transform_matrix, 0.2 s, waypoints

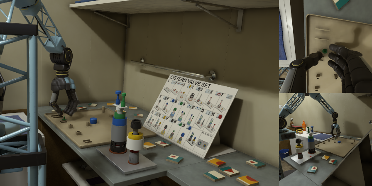R 637 -345 50, 1 -7 -100, 24 -97 7, 18, tips 0 -22 176, 30 20 178, 0 20 178, -30 20 178. Base. Camera -818 -86 447, 89 -41 -19, -40 -91 6
matrix: 0.972 0.236 0.011 0.637 0.237 -0.969 -0.069 -0.345 -0.006 0.070 -0.998 0.050; gripper: 0.018; thumb: 0.000 -0.022 0.176; index: 0.030 0.020 0.178; middle: 0.000 0.020 0.178; ring: -0.030 0.020 0.178
base: 0.000 0.000 0.000

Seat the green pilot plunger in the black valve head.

matrix: 0.972 0.236 0.011 0.636 0.236 -0.969 -0.069 -0.345 -0.006 0.070 -0.998 0.035; gripper: 0.019
